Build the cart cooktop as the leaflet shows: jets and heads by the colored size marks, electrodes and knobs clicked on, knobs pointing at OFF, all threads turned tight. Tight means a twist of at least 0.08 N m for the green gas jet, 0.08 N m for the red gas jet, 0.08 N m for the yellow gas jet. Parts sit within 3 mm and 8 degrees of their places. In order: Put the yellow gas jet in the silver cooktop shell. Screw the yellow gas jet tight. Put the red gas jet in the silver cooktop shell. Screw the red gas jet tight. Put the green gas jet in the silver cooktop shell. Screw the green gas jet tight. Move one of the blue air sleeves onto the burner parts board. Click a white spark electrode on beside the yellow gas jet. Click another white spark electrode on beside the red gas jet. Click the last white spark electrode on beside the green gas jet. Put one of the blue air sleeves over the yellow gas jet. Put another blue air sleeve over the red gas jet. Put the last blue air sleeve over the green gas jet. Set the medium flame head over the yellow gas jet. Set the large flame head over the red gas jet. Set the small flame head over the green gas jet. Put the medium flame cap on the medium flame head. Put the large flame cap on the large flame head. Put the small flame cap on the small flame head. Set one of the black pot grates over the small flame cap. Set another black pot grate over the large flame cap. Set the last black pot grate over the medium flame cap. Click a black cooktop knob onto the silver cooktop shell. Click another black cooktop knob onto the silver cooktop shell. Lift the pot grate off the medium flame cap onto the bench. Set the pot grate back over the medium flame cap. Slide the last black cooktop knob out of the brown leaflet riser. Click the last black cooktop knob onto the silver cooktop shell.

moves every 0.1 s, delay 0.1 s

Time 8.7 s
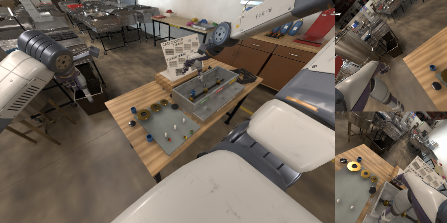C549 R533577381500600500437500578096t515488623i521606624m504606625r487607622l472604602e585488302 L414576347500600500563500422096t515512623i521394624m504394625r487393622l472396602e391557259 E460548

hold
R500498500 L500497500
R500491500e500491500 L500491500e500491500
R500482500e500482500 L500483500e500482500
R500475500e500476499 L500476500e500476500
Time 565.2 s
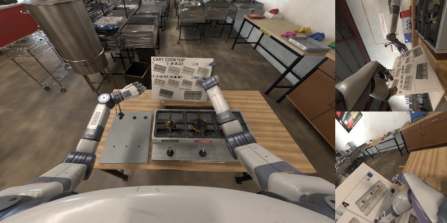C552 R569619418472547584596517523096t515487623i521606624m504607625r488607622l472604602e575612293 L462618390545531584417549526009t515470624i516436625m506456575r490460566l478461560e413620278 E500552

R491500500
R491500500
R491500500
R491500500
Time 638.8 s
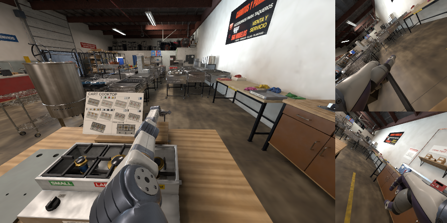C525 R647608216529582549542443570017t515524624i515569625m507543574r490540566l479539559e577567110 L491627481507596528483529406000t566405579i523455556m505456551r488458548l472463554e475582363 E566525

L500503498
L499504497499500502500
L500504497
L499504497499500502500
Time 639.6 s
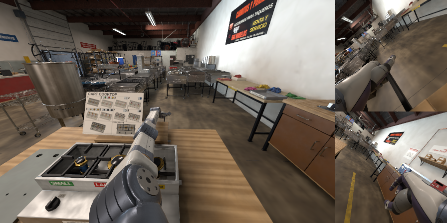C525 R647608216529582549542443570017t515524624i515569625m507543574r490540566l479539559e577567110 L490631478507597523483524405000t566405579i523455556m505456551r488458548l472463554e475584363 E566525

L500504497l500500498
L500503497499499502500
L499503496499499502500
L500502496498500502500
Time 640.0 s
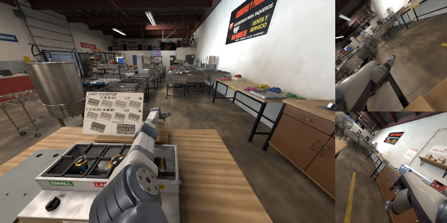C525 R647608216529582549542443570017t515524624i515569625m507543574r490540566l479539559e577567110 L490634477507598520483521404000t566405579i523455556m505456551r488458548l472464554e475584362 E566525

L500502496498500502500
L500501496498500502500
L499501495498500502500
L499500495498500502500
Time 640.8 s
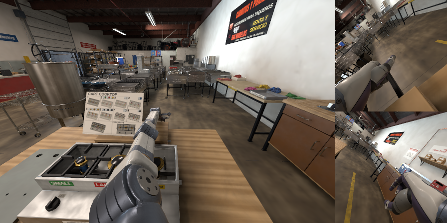C525 R647608216529582549542443570017t515524624i515569625m507543574r490540566l479539559e577567110 L490636473507599511483512402000t566405579i523455556m505456551r488458548l472464553e474584362 E566525

L499500495498500502500
L500500495497500502500
L500500495497500502500
L500501496498500502500
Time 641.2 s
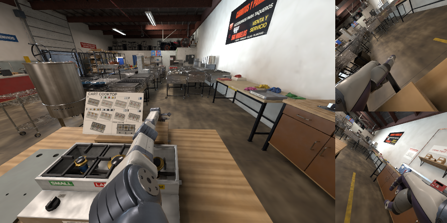C525 R647608216529582549542443570017t515524624i515569625m507543574r490540566l479539559e577567110 L490638470506600506482507402000t566405579i523455556m505456551r488458548l472464554e474585362 E566525

L499500497498499502500
hold
L500497499500500502500
hold
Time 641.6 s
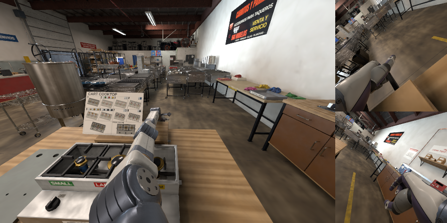C525 R647608216529582549542443570017t515524624i515569625m507543574r490540566l479539559e577567110 L490639469506600503483504402000t566405579i523455556m505456551r488458548l472464554e474584362 E566525

L500498500501500502500
L500498500
hold
hold
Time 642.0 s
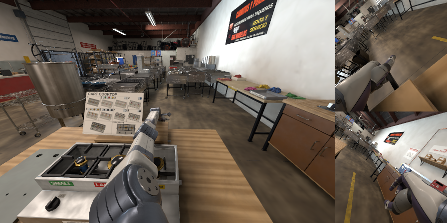C525 R647608216529582549542443570017t515524624i515569625m507543574r490540566l479539559e577567110 L490638469506600504483505402000t566405579i523455556m505456551r488458548l472464554e474584362 E566525

L500497499500500502500
L500497498499500502500
L500497497498500502500
L500498496497499502500
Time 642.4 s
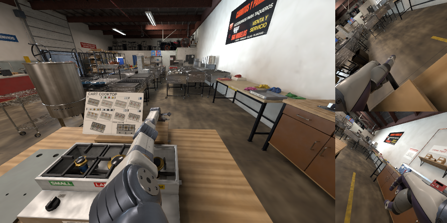C525 R647608216529582549542443570017t515524624i515569625m507543574r490540566l479539559e577567110 L490638469506600503482504402000t566405579i523455556m505456551r488458548l472464554e474584362 E566525

L499497496497499502500
L499497496498500502500
L500497497498500502500
L500497497497499502500
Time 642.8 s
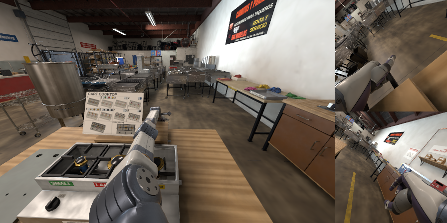C525 R647608216529582549542443570017t515524624i515569625m507543574r490540566l479539559e577567109 L490638467506600498483499402000t566405579i523455556m505456551r488458548l473464554e474583363 E566525

L500497496497499502500
L500497496497500502500
L500497496498500502500
L500497496498500502500
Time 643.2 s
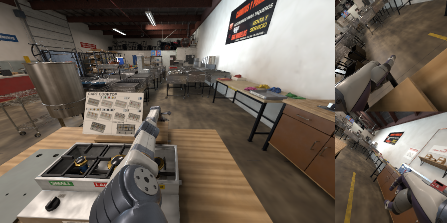C525 R647608216529582549542443570017t515524624i515569625m507543574r490540566l479539559e577567109 L490638466505600495483496402000t566405579i523455556m505456551r488458548l473464554e476581363 E566525

L500499496498500502500
L500498496498500502500
L500499496498500502500
L499499496498500502500
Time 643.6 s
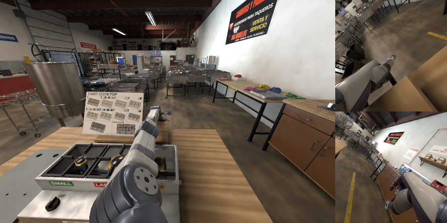C525 R647608216529582549542443570017t515524624i515569625m507543574r490540566l479539559e577567109 L490638464505600491483492402000t566405579i523455557m505456551r488458548l473464554e476581363 E566525

L500498496498500502500
L500498496498500502500
L500498496498500502500
L500498496498500502500
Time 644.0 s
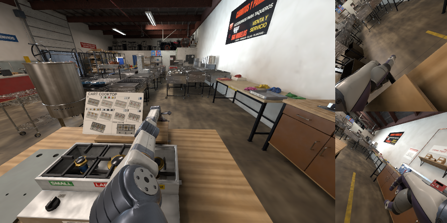C525 R647608216529582549542443570017t515524624i515569625m507543574r490540566l479539559e577567109 L490639463505599489483490402000t566405579i523456557m505456552r488458548l473464554e476581363 E566525

L500498496498499502500
L499498496498499502500
L499498496498500502500
L500498495498500502500
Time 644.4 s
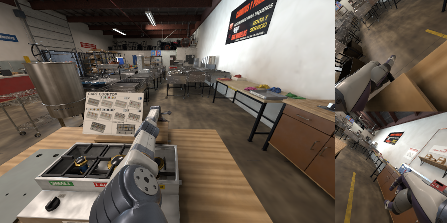C525 R647608216529582549542443570017t515524624i515569625m507543574r490540566l479539559e577567109 L490639461505599486484487402000t566406579i523456557m505456552r488458549l473464554e476581363 E566525

L500498495498500502500
L500498496498500502500
L500497496498500502500
L500498496498500502500
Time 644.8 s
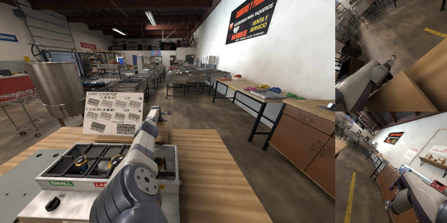C525 R647608216529582549542443570017t515524624i515569625m507543574r490540566l479539559e577567109 L490640460505599483484484403000t566406579i523456557m505456552r488458549l473464554e475582363 E566525

L500498496498500502500
L499498496497500502500
L500498496
L500498495498500502500
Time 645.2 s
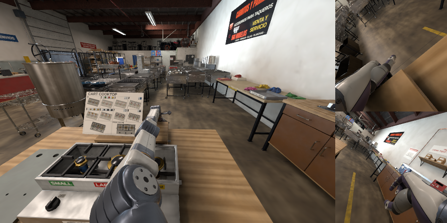C525 R647608216529582549542443571017t515524624i515569625m507543574r490540566l479539559e577567109 L490640459505598480484481403000t566406579i523456557m505456552r488458549l473464554e476581363 E566525

L500498495498500502500
L500497496498500501500
L500497497
L499497498499500502500
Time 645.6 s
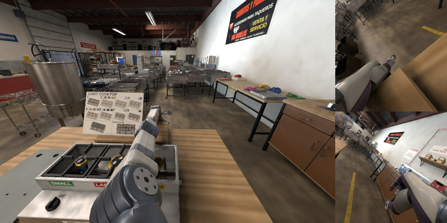C525 R647608216529582549542443570017t515524624i515569625m507543574r490540566l479539559e577567109 L490640457505597478483479404000t566406579i523456557m505456552r488458549l473464554e476581363 E566525

hold
hold
L500498499
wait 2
L500498498
L500498497499500502500
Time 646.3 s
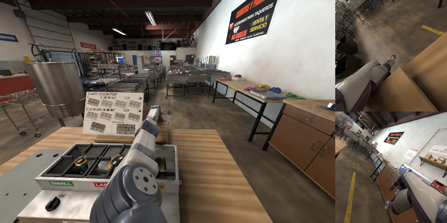C525 R647608216529582549542443570017t515524624i515569625m507543574r490540566l479539559e577567109 L490640457505597477483478404000t566406579i523456557m505456552r488458549l473464554e476580363 E566525

L500497499500500502500
hold
hold
hold
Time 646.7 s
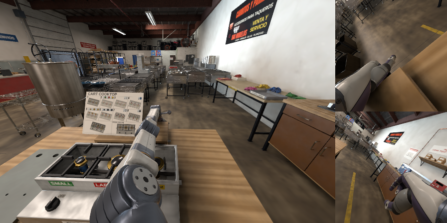C525 R647608216529582549542443571017t515524624i515569625m507543574r490540566l479539559e577567109 L490640456505597476484477404000t566406579i523456557m505456552r488458549l473464554e476580363 E566525

hold
hold
L500498503502500502500
L501497505504500501500
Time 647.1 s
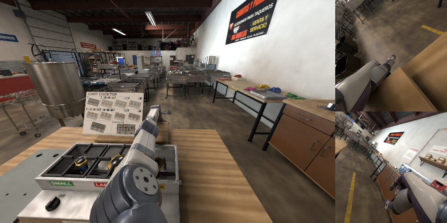C525 R647608216529582549542443570017t515524624i515569625m507543574r490540566l479539559e577567110 L490640457505597477484478404000t566406579i523456557m505456552r488458549l473464554e476580363 E566525

L501496506505500501500
L500494506505500502500
L500494506505500502500
L500495506505500501500
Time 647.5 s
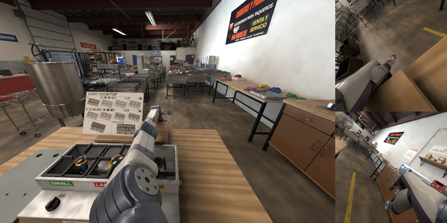C525 R647608216529582549542443570017t515524624i515569625m507543574r490540566l479539559e577567110 L490639459505598482484483403000t566406579i523456557m505456552r488458548l473464554e475582363 E566525

L500497506505500501500
L500497506505501502500
L500497506505501502500
L500496506505500501500
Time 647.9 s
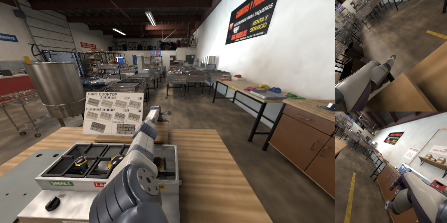C525 R647608216529582549542443570017t515524624i515569625m507543574r490540566l479539559e577567110 L490639462505599489484490402000t566406579i523456557m505456552r488458548l473464554e473584362 E566525

L500496508506500501500
L500496509506500502500
L501495510507500502500
L500494511508500501500
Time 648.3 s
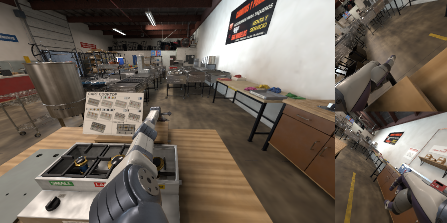C525 R647608216529582549542443570017t515524624i515569625m507543574r490540566l479539559e577567110 L490638465506600496483497401000t566405579i523456556m505456551r488458548l473464554e473584362 E566525

L500493511508501501500
L500492511508500502500
L500492510508500502500r499498498
L500493510508500501500
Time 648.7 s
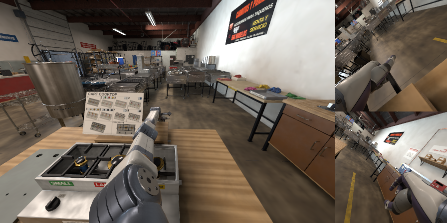C525 R647608216529582549542443570017t515524624i515569625m507543574r490540566l479539559e577567110 L490636471506600507483508402000t566405579i523455556m505456551r488458548l473464553e473585362 E566525

L500492510508500501500
L501491510508500502500r500498498
L500490509507500502500
L500490508506500502500
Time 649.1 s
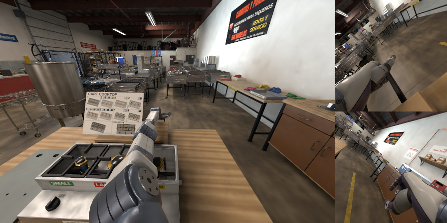C525 R647608216529582549542443570017t515524624i515569625m507543574r490540566l479539559e577567110 L491634475507598518484519403000t566405579i523455556m505457551r487458548l472464553e473585362 E566525

L500489507505500502500
L500488506505501502500
L500487506505501502500
L500486506504500502500
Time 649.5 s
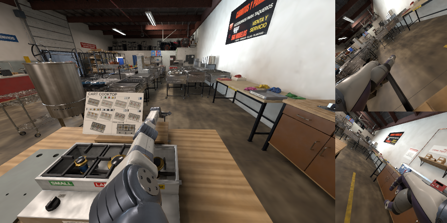C525 R647608216529582549542443570017t515524624i515569625m507543574r490540566l479539559e577567110 L491630479507597525484526405000t566405579i523455556m505457551r488458548l472464553e474585362 E566525

L500486505503500502500
L500485505504500501500
L500485504
L500485502502500502500
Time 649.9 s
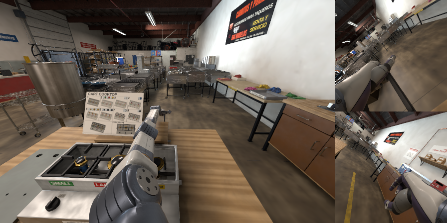C525 R647608216529582549542443570017t515524624i515569625m507543574r490540566l479539559e577567110 L491625481507595530484531406000t566405579i523455556m505457551r488458548l473464553e474583363 E566525

L500484501502500502500
L500484500502500501500
L500483499l499499498
L500484497
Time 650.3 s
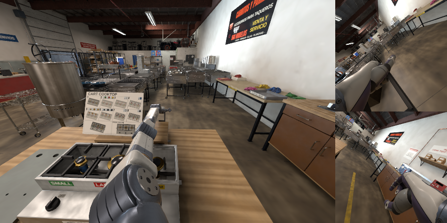C525 R647608216529582549542443570017t515524624i515569625m507543574r490540566l479539559e577567109 L491621482507594534484534408000t566405579i523456557m505457551r488458548l473464553e472583362 E566525

L499484495
L499483493l500499498
L499484492498501502500
L499485491497501502500
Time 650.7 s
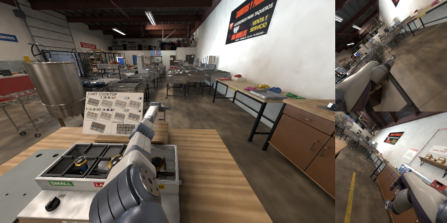C525 R647608216529582549542443571017t515524624i515569625m507543574r490540566l479539559e577567109 L491615482507593535484536408000t566405579i523456557m505456552r488458548l472464554e468584362 E566525

L500485491
L500484491
L499484491
L499484491
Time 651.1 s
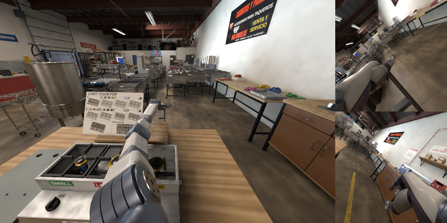C525 R647608216529582549542443571017t515524624i515569625m507543574r490540566l479539559e577567109 L491611479507594533484534407000t566406579i523455558m505456552r488458548l472465553e464584361 E566525

L500484492
L500482494
L500482495l500499498
L500481496
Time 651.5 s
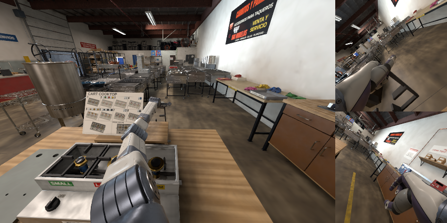C525 R647608216529582549542443571017t515524624i515569625m507543574r490540566l479539559e577567109 L491606476508594533484534407000t567406580i523454557m505456553r488458548l472464553e461584360 E566525

L500481497
L499482498500500502500l499500498
L499483498
L500483498
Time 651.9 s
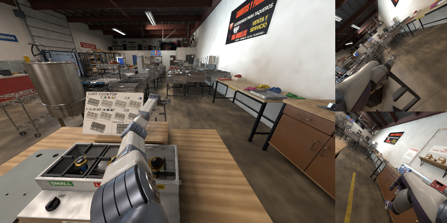C525 R647608216529582549542443571017t515524624i515569625m507543574r490540566l479539559e577567109 L491600476508594533484533407000t567406580i523454557m505456553r488458548l472464552e461581361 E566525

L500486497
L500492497
hold
hold
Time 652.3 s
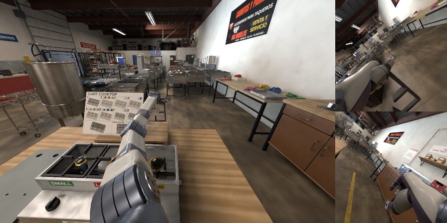C525 R647608216529582549542443571017t515524624i515569625m507543574r490540566l479539559e577567109 L491596476508594533484534407000t567406580i523454557m505456553r488458548l472465551e461579361 E566525

hold
hold
R500497498 L500492497e497495499
R500492498e499491501 L500487497e496489499
